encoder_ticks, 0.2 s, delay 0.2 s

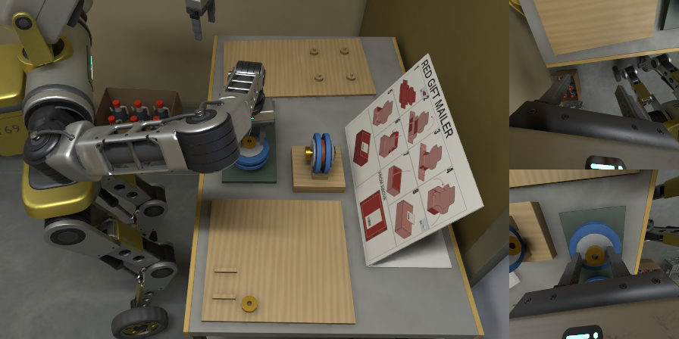R joints 112 27 -119 102 -74 68 164, 432 -99 92, 0 0 -100, -99 13 0, 46. L joints 104 70 -99 111 -84 92 5, 400 322 141, 0 0 -100, -58 -82 0, 83. Torso joints 416. Base. Camera 269 -777 909, 15 58 -80, 97 -25 0
3318,2351,693,3206,1206,2825,3918,46,3232,2840,922,3305,1094,3098,2109,83,416,0,0,2048

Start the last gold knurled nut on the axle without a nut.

3371,2447,713,3261,1225,2885,3780,46,3232,2840,922,3305,1094,3098,2110,83,416,0,0,2048
